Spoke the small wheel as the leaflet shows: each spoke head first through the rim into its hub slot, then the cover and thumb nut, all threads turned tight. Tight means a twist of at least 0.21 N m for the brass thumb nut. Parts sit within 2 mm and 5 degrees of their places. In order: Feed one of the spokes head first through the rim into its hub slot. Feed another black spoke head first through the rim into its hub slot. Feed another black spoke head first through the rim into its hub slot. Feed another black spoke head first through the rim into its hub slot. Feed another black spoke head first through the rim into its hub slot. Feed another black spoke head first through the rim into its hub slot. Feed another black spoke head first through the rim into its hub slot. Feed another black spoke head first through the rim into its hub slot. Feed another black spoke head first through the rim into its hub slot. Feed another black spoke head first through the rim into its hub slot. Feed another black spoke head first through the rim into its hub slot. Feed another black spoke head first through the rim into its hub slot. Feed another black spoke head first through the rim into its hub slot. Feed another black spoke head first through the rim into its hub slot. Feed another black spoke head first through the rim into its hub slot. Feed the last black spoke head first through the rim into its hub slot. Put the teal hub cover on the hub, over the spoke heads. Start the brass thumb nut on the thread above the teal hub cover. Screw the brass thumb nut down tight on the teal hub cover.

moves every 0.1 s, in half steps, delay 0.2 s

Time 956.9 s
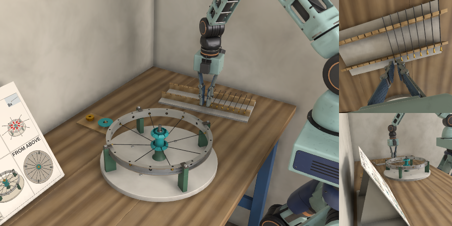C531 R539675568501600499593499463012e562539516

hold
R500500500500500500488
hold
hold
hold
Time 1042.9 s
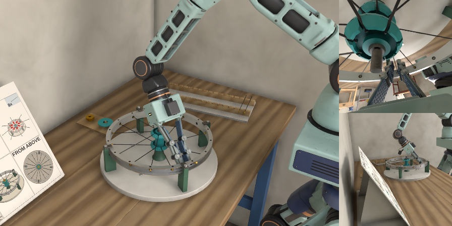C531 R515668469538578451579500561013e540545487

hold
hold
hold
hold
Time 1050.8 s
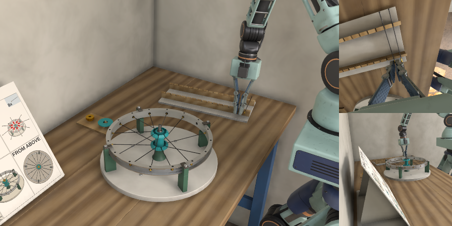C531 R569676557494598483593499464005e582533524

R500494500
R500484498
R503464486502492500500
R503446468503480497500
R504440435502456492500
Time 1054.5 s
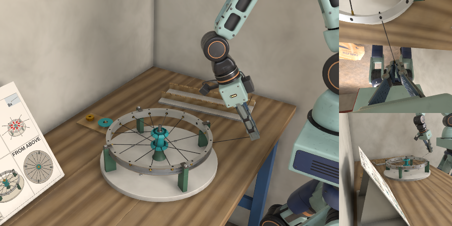C531 R565652482548588494513500599005e577516494

R441506509497500485500e441552544
R432512511498500483500e433566550
R427518512498500483500
R430522509498498483500
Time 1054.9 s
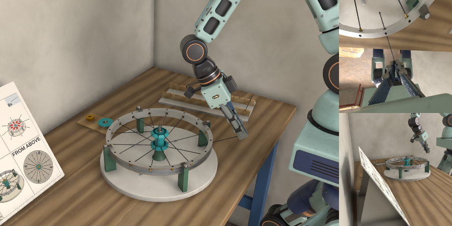C531 R554653484556583493513500599005e569523499

R443524507499498487500
R457522507500500492500
R479512503
hold
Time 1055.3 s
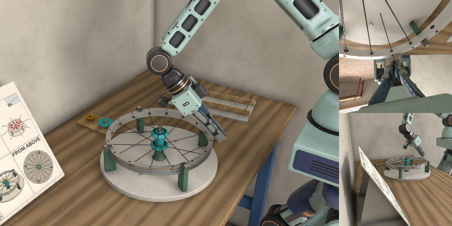C531 R539658486566575492512500599005e552541505

hold
hold
R500500500500500500510
R500500500500500500507
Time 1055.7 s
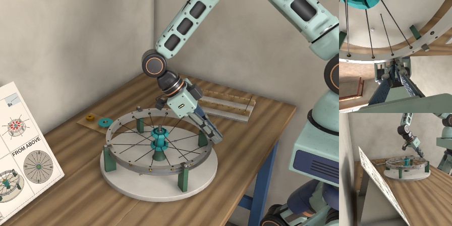C531 R539658486565575492512500599005e551542505

hold
hold
R489492502
R470480504
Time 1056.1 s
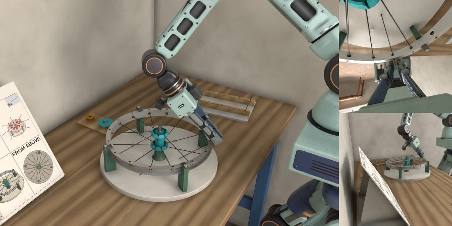C531 R539658486565575492512500599013e551542505

R455486506500500502500
R449506507501500504500
R451528507
R460544505502502502500
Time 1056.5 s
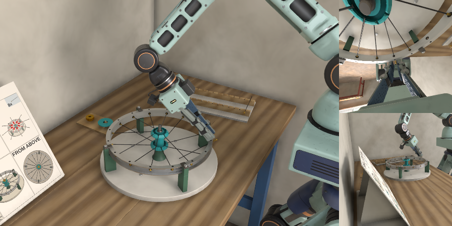C531 R531656487564576492513500599013e550543505

R481550504
R504546499501500504500
R513534499
hold
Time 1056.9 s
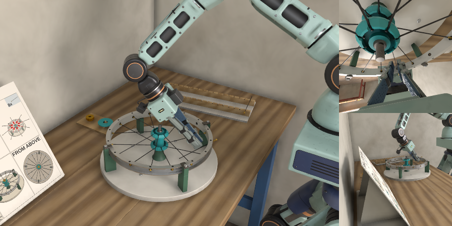C531 R525667488563577492513499599013e544552505

hold
hold
R500500498
hold
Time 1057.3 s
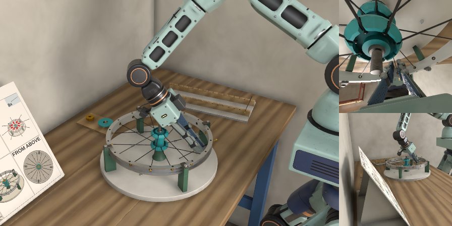C531 R526668488562578492513499599013e544552506

hold
hold
hold
R500500500500500500487
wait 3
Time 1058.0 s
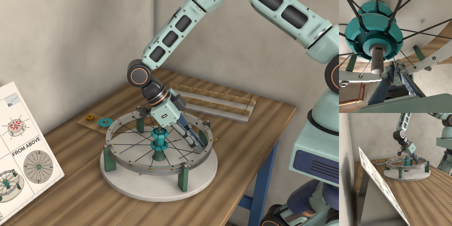C531 R526668488562578492513499599005e544552506

hold
hold
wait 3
R500500500501500504500
R500498500502500511500
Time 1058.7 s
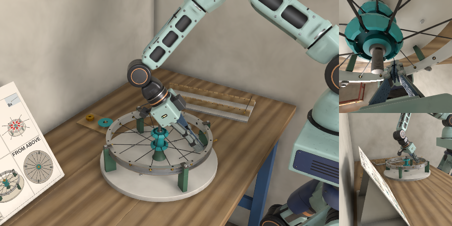C531 R526669488562578492513499599000e544552506

R498496500502500517500
R498494500503500523500
R498492500504500530500
R500490500505500534500
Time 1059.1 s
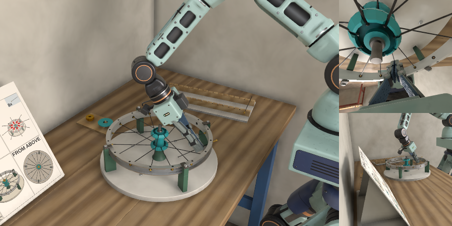C531 R526668488556582493513499599000e547548506

R500488500504500536500
R500488500504500536500
R500488500504500536500
R500488502506500536500
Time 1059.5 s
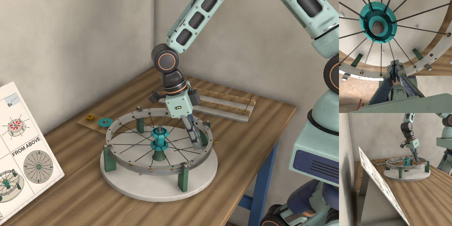C531 R526666488530595497513499599000e561531503

R500488500506500536500
R502488500504500536500
R502490500504500536500
R502490500505500534500
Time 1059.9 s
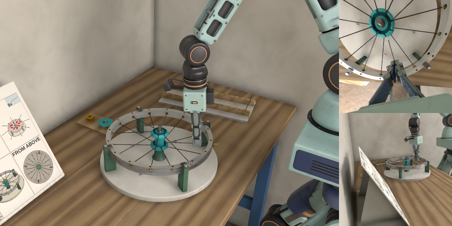C531 R526664488503600501513499599000e573519496

R496490499504500526500
R490490500502500517500
R484494500500500508500
R481496502
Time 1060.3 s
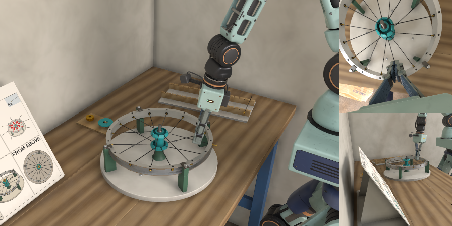C531 R526661488480598504513499599000e578514487

R481496504
R476496505500500498500
R487502503500500492500
R491504502498500489500
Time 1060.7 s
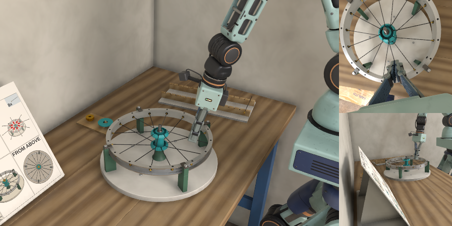C531 R522660488478598504513499599000e578514488

R492502500
R494500501500500500500
hold
hold
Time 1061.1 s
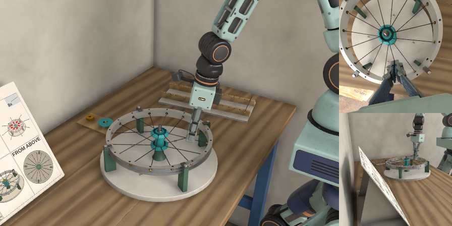C531 R522661489485599503513499599000e576516492

R494500501500500502510
R494500501500500500506
R496502501500500500500
hold
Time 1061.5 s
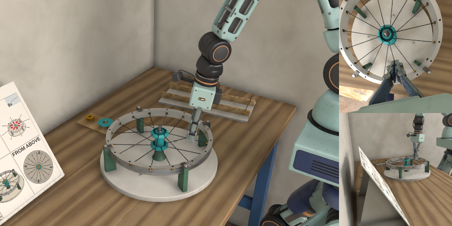C531 R521661489485599503513499599001e576516492

R504492501
R506480501500502500500
R523466509498514500500
R550456526496530499500
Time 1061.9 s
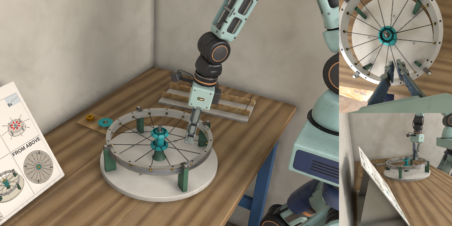C531 R521660489485599503513499599012e577516492

R572456545493546496500
R584468562491560496500
R587484577489570493500
R582496589489574493500
